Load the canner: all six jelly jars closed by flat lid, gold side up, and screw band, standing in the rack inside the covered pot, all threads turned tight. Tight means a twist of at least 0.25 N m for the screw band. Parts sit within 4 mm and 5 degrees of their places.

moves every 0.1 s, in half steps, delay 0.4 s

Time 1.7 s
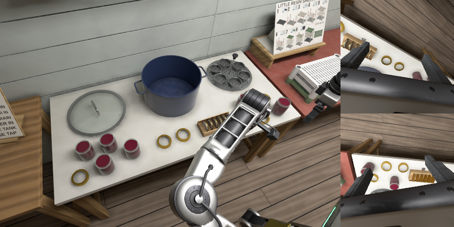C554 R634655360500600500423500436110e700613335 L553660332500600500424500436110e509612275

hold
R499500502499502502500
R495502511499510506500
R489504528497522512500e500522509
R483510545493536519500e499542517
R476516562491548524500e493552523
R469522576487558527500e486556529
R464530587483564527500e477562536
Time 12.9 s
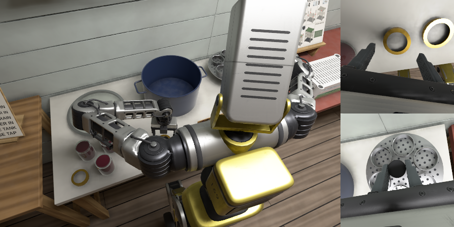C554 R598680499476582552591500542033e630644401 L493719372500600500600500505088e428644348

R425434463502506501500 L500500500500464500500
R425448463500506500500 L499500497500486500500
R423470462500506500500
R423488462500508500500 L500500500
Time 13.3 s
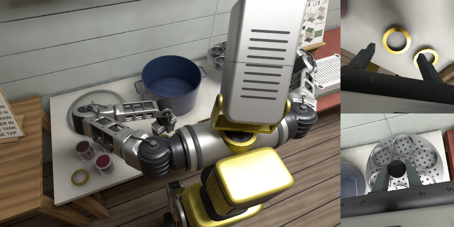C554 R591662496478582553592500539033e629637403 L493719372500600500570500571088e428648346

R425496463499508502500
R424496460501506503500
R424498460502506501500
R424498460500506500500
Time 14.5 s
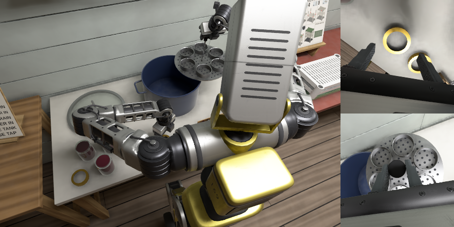C554 R539651470488582556598500521033e605632410 L493719372500600500558500582088e428648346

R426498461500508500500
R426496461500508500500
R431496463500506500500
R442498468500504500500
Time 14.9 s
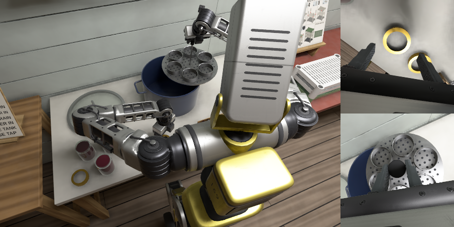C554 R522651462491582557599500516033e590630411 L493719372500600500558500582088e428648346

R461498480502504501500
R479496488
R494496495
hold
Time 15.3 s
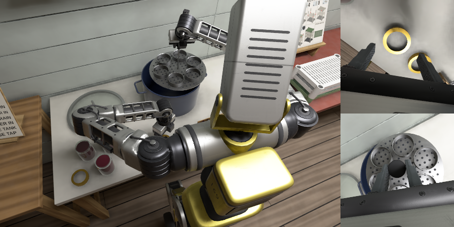C554 R507651454495582557600499510033e575628408 L493719372500600500558500582088e428648346

hold
R498508499
R497522501
R497556501500502500500
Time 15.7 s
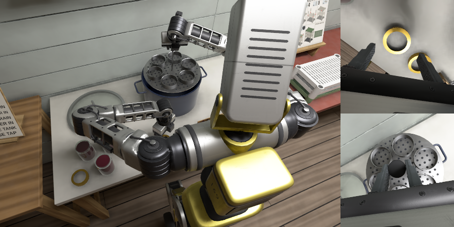C554 R503651452495582558600500508033e573627407 L493719372500600500558500582088e428648346

R497588501
R498614499
R500620500
R501616498
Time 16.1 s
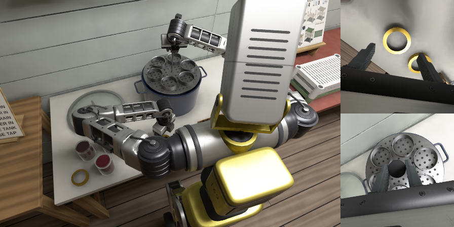C554 R502657452495582558600500508033e573631408 L493719372500600500558500582088e428648346

R501604498
R499578497
R499550497
R499532497
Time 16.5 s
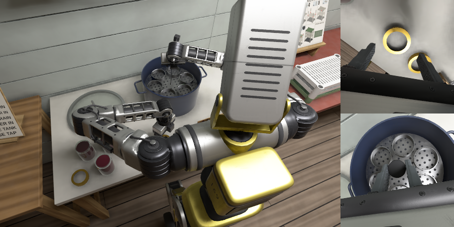C554 R502680452496582558600500508033e575641407 L493719372500600500558500582088e428648346

R501528498
R501518498
R501508498
hold
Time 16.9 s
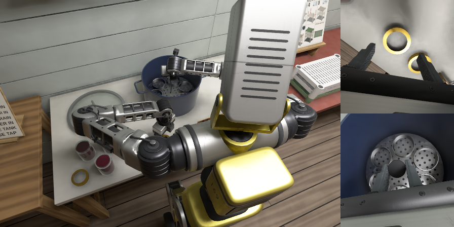C554 R502696452496582558600500507033e575650406 L493719372500600500558500582088e428648346

hold
R501498498
R501496498
R502494501
R502492501
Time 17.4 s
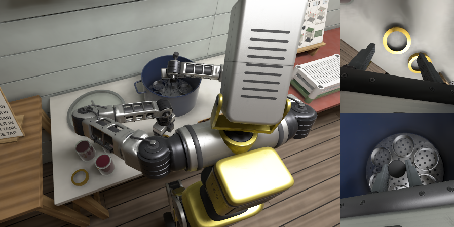C554 R502700452496582558600500508033e575652405 L493719372500600500558500582088e428648346

R502494501
R503500499500500500500
R501502498
R500502500
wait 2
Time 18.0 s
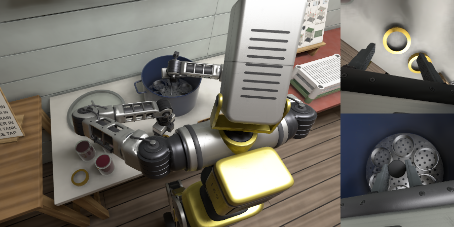C554 R502699452496582557600500508033e575652405 L493719372500600500558500582088e428648346

R500502500500500500527
hold
R500500500
R500498500
R500488500
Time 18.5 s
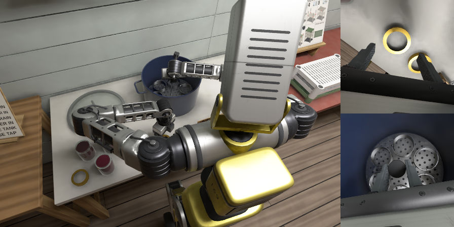C554 R502700452496582557600500508033e575652405 L493719372500600500558500582088e428648346

R501476498
R503458499500498500500
R507444494498494499500
R520450481493482497500
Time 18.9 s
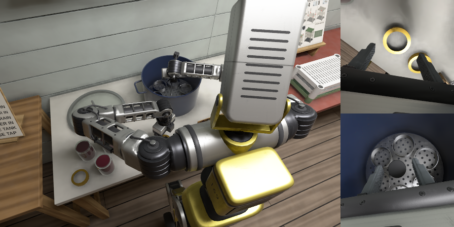C554 R502700452496582557600500508060e575652405 L493719372500600500558500582088e428648346

R538466467489468495500
R557484454486454496500
R568498444485442495500
R573504437484436497500
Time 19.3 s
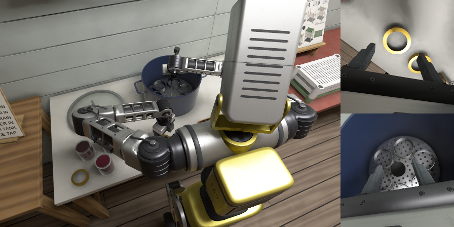C554 R503691451495582557600500510060e577648407 L493719372500600500558500582088e428648346

R574504435487434500516
R575504434490432502500
R575504434491432505500
R574506435494434508500
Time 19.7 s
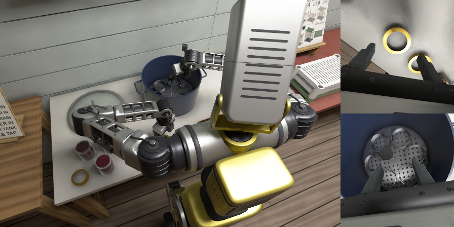C554 R516687440478588542588499547060e602647409 L493719372501600500558500582088e428648346

R574514435497434512500
R575538434499434517500
R577558434500436520500
R573572437503440521500
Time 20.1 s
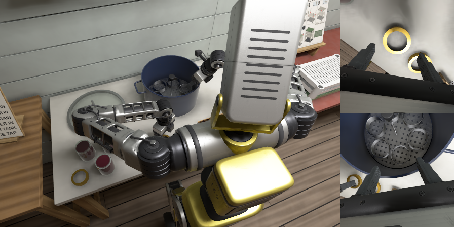C554 R530687428462589524560504580076e622648404 L493719372501600500558500582088e428648346

R570576440505442522500
R566574443507446523500
R564568448508452526500
R546550462507466519500
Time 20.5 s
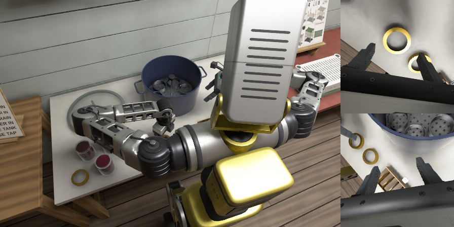C554 R549696412444583497509509599076e649649385 L493719372501600500558500582088e428648346

R527528480504480511500
R511512492502490505500
R504504497
hold
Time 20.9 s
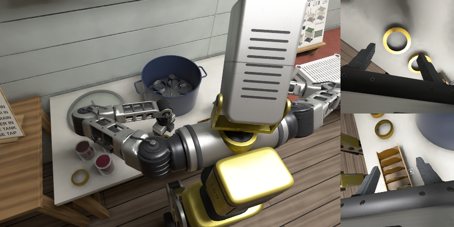C554 R563711400435573478471502596076e657649375 L493719372501600500558500582088e428648346

hold
R496504498 L500506500
R493508497499498497500 L500514500
R486522491 L500536500
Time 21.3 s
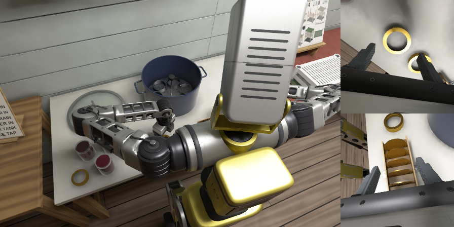C554 R565714398433570475465500594076e657649374 L493719372500600500558500582088e428648346

R478536490 L500554500502498501500
R473544487 L498564499
R474540490 L498562499e512524503
R482528492 L500542500
R490514498 L500520500
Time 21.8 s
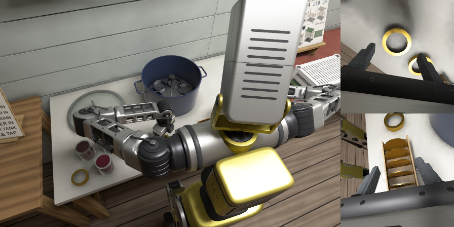C554 R563717396435571474464500593076e655653376 L493725372500600500557500582088e429652346

R496506498 L501508498
hold
hold
R498504499500500500486 L499500502500500500480
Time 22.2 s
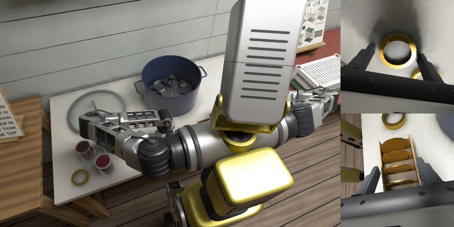C554 R558725395435571474464500593076e652657377 L493736372500600500557500582088e431656346

hold
hold
R500504500500500500496
L500500500500500500492
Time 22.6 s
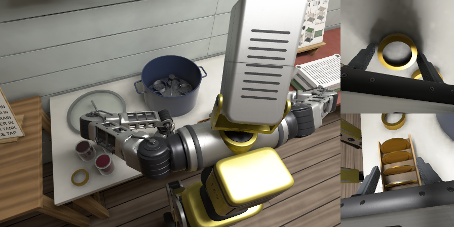C554 R558725395435571474464501593076e652657377 L493737372500600500557500582088e431656346

hold
hold
R500496500 L500492500
R500484500e505484503 L498478499
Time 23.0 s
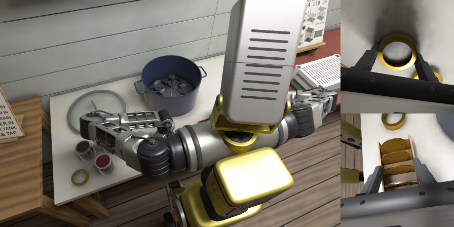C554 R558725395434571474464501593064e652658377 L493737372500600500557500582073e431656346

R498456499 L495448497
R496430500504498500500 L486422496
R480414506512492503500 L462404491
R459406512523482507500 L435398483
R432404519538472509500 L413410475
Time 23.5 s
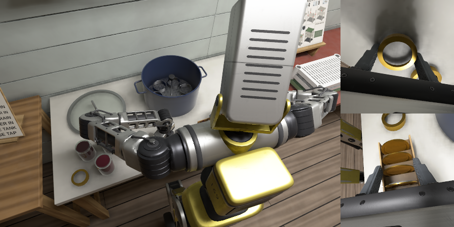C554 R558722395434571474464501593064e653655378 L493733372500600500557500582073e429654345

R413406526550464512500 L403428470
R402408529555460510500 L413456475497500501500
R402414531558458509500 L430482480
R402434531558458507500e413490568 L457496489
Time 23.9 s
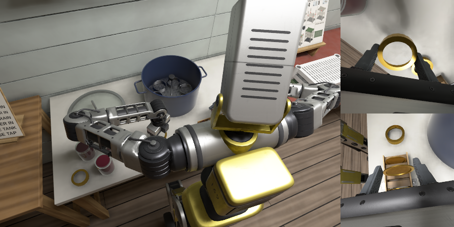C554 R553706396434572477458491590064e653651379 L485715370500600501557499582073e422644337

R402458531558458507500 L482500496
R402480531557458505500
R402494531556458502500
R402500531558458498500
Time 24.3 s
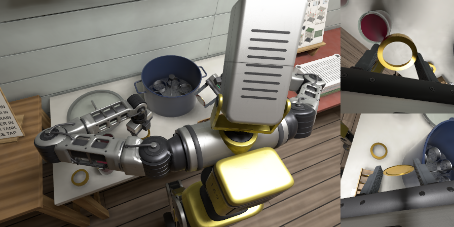C554 R530684403435575488434451558064e634651397 L465704364500600500557500582073e415636314

R402502531559458497500
R403502532557456496500
R403502532558456494500
R403502532557456491500
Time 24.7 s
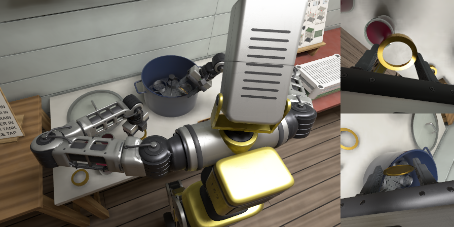C554 R508680410435576500424435509064e612650407 L464704364500600500557500582073e415636314

R403502532557458491500
R403502532556458489500
R406502531555458486500
R411506529551460484500
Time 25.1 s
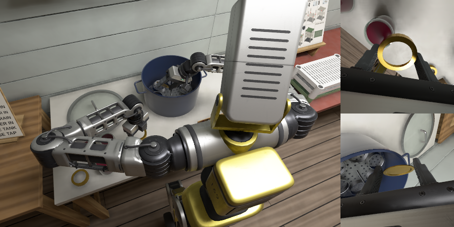C554 R489680416436576510427444462064e596646409 L464704364500600500557500582073e415636314

R421512527547464484500
R446518521532476488500
R472522513516488494500
R490516507507496499500
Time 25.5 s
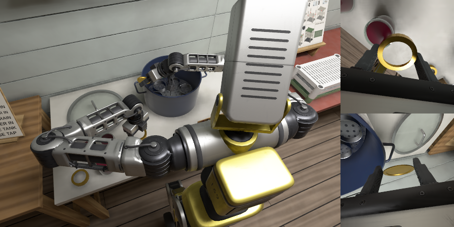C554 R466680423438575523445479419064e569639406 L464704364500600500557500582073e415636314

hold
hold
hold
B500500502
